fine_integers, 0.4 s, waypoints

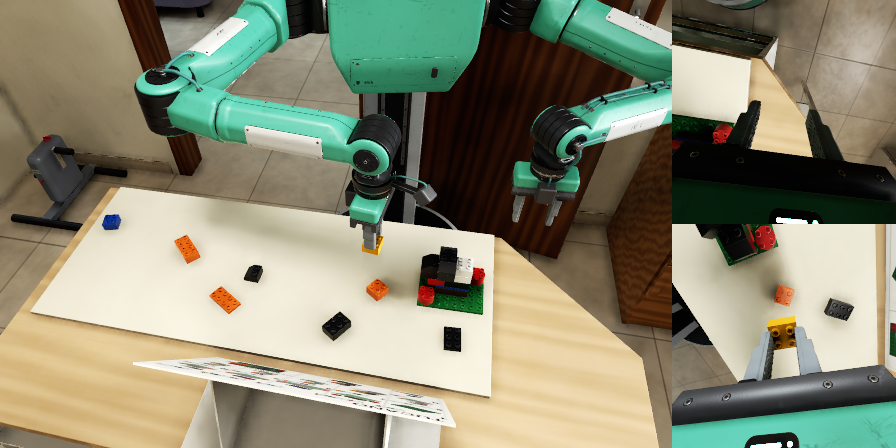R 570 -73 177, 0 0 -100, 95 -32 0, 25. L 463 249 110, 1 0 -100, 18 98 0, 52. Base. Camera 1188 -89 877, -68 -5 -73, -3 100 -5
57032,-7317,17728,25525,18285,15,2459,46292,24890,11004,2783,31185,26,5229,0,0,0

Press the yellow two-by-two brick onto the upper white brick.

57580,8862,19573,24330,19885,-77,0,46283,24904,11001,2783,31186,31,5230,1,8,2
